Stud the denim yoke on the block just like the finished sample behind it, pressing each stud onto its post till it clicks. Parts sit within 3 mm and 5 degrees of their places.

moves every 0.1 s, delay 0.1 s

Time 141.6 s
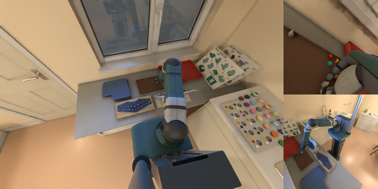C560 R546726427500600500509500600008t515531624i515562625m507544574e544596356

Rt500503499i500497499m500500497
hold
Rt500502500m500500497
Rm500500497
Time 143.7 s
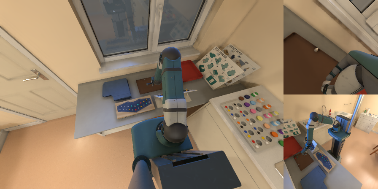C560 R525711405500600501494499600003t515534624i516560625m507544568e532575349

R459500460499490500500
R459500461499490500500
R459501460500490500500
R459501460500489501500
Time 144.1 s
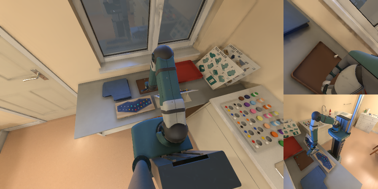C560 R509711389500600500480500598003t515534624i516560625m507544568e521572346

R458500460499488500500
R459500460499488500500
R459500460500487500500
R458500460500487501500
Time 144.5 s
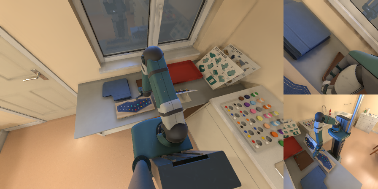C560 R493711372500600500462500593003t515534624i516560625m507544568e509570342

R458500460500486501500
R458501459499485500500
R459501459499485500500
R459500459500485501500
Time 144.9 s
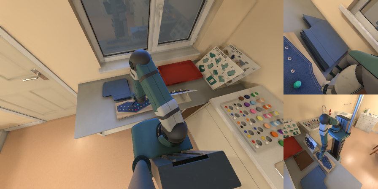C560 R476711355501600500444500583003t515534624i516560625m507544568e495570334

R461500460500486501500
R464502464499487500500
R473505473499490500500
R483508483500494500500
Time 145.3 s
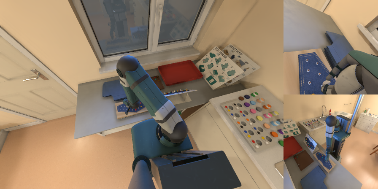C560 R462712342500600500429500571003t515534624i516560625m507544568e484571326

R492506492
R497502497
hold
R499500499500500500500
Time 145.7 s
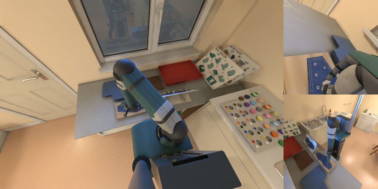C560 R460713339500600500428500569003t515534624i516560625m507544568e481573325

R500501500
R500508500
R500515500
R500515500
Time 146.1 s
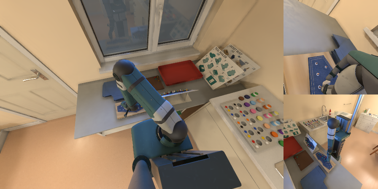C560 R460717339500600500428500569003t515534624i516560625m507544568e480576326

R500511500
R500507500
R500505500
hold
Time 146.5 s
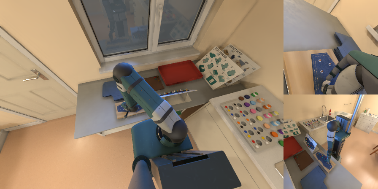C560 R460720339500600500428500569003t515534624i516559625m507544568e479580327

Rt501503500
hold
hold
Rt501502500
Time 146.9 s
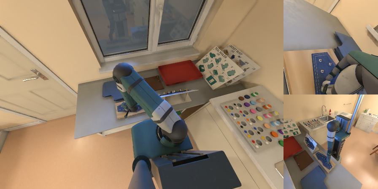C560 R460721339500600500428500569003t515534624i516559625m507544568e479580327

Rt500501500i500499500
Rt500499500i500501500
Rt500497500i500503500
hold
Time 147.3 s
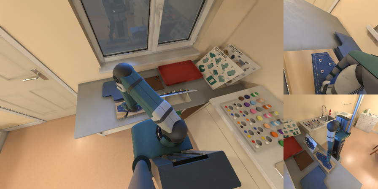C560 R460721339500600500428500569005t515533624i516561625m507544568e479580327

Ri500501500
R501499500t500499500i500501500m500500502
R501489500t500499500i500501501m500499503
R501479501i499502501m500499504
R508476508500503500500t500499500m500499503
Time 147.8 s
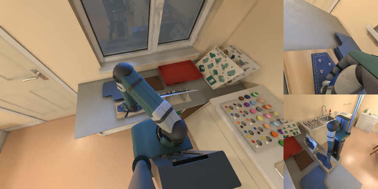C560 R461718339500600500428500569008t515531624i516563625m507543570e481575326

R517481517500507500500t500499500m500500502
R527489529500511500500m500501502
R534496537500514500500
R539499541500515500500
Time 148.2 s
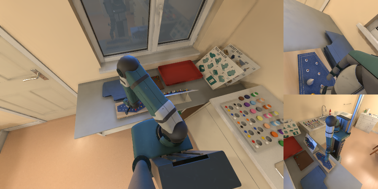C560 R468711348500600500436500577009t515530624i515564626m507543573e490570331

R540500541500515500500m499500501
R540500541500515500500
R541500542500514500500
R541500541500514499500
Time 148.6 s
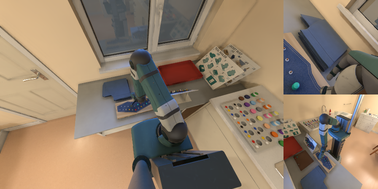C560 R484711365499600499455500589009t515530624i515564626m506543574e504570339

R541500541501513500500
R541500541501512500500
R541500541500512499500
R541500541500511499500
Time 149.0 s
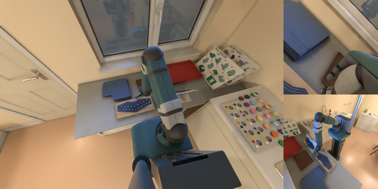C560 R500711382500600500473500596009t515530624i515564626m506543574e517571345

R541500540500511500500
R541500541501511500500
R540499540501510500500
R540499540500509499500
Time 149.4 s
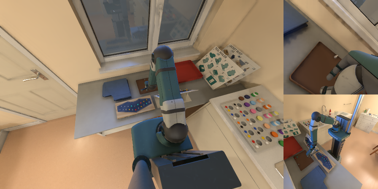C560 R516711399499600500488500599009t515530624i515564626m506543574e528574348

R540499540500508499500
R540500540501508499500
R540500540501508500500
R540501540500507500500
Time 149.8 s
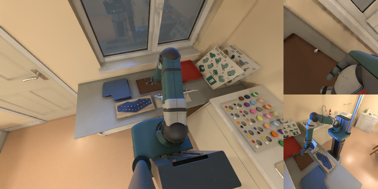C560 R532711416500600500500500600009t515530624i515564626m506543574e537579351

R539502539500507500500
R536508536501506500500
R532514531501505500500
R522516521
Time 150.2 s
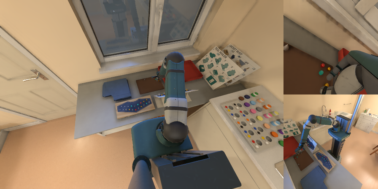C560 R548713432499600499510501599009t515530624i515564626m506543574e545589354

R512515511501501499500
R505509503
hold
hold
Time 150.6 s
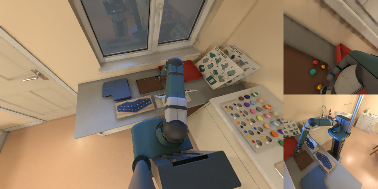C560 R552718436500600500512500599009t515530624i515564626m506543574e546595355

R500500500
R500502500
R500508500
R500514500
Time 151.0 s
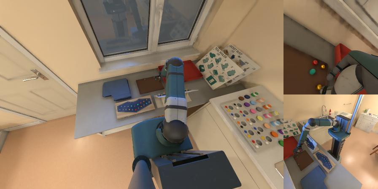C560 R552719436500600500512500599009t515530624i515564626m506543574e547596356

R500516501
R500514500t500501500i500499500
R500511500
R500509499
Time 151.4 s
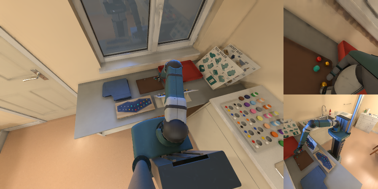C560 R552725436500600500512500599008t515530624i515564626m506543574e547601356

R500505500
hold
Rt500504500i501494500
hold
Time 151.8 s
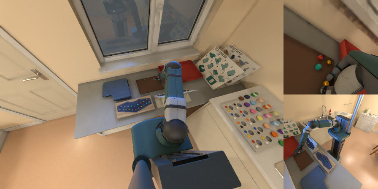C560 R553727437500600501512499599006t515531624i515562626m506543574e547602357

Rt500504500i501494500
Rt500504500i501492499
Rt500502499i501494498
Rt500504498i501492497m500500498
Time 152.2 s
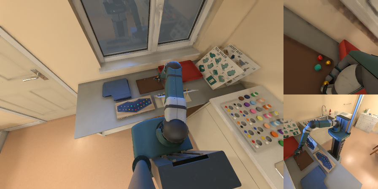C560 R553726437500600501512499599002t515534625i516559627m506543574e547602357

Rm501500497
Rt500506499i501492498
Rm500500497
hold
Rm500500497
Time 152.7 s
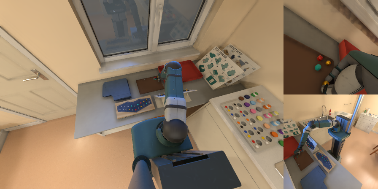C560 R553726437500600501512499599002t515534625i516558626m506543570e547602357

R499500499
R499491499
R499480498
R495472495
R488471489500498500500
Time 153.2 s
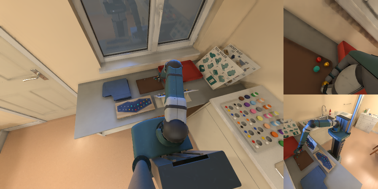C560 R552721436500600500512500599002t515534625i516557626m507543568e546595355

R477475479499496500500
R467480471499495500500
R461488466500494500500
R459496464500493500500
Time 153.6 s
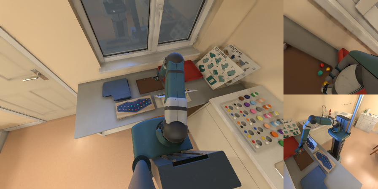C560 R542711426500600500506500600002t515534625i516557626m507543568e540582352

R458500463499492500500
R458500464499492500500
R458500464499491500500t502506498i501494498m500501499
R458501463499491500500
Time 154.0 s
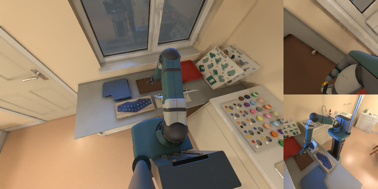C560 R525711411500600500494500600002t515534625i516557626m507543568e531576350

R457501463500491500500
R457501463500490501500
R458500464500490500500
R458500464499489500500
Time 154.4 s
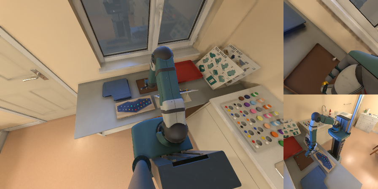C560 R508711395500600501480499598003t516533625i516557626m507544567e520573347

R457500463499489500500
R457500463499488500500
R457500463500488500500
R457500463500488501500
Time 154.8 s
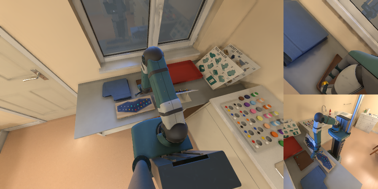C560 R491711380501600500464500593003t516533625i516557626m507544567e508571342

R457500462500487501500
R457500462500486500500
R457500462499486500500
R458500463499487500500
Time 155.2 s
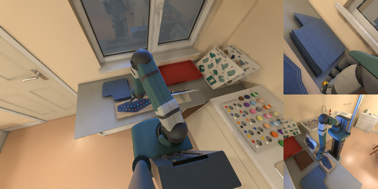C560 R474711365500600500446500584003t516533625i516557626m507544567e495570335

R460501464500487501500
R463502467500488501500
R473505476499491500500
R483507485499495500500
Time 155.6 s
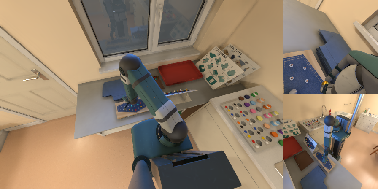C560 R458712351500600500432500573003t516533625i516557626m507544567e485571327

R492506493
hold
hold
hold
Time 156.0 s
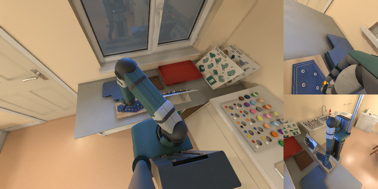C560 R455714349500600500430500571003t516533625i516557626m507544567e483573326

R500508500
R500515500
R500515500
R500510500
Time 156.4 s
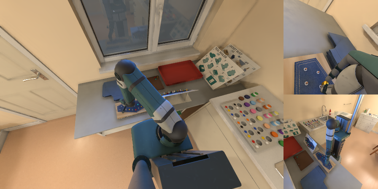C560 R455718349500600499430501571003t516533625i516557626m507544567e482577328

R501507500
R500505500
hold
R500501500
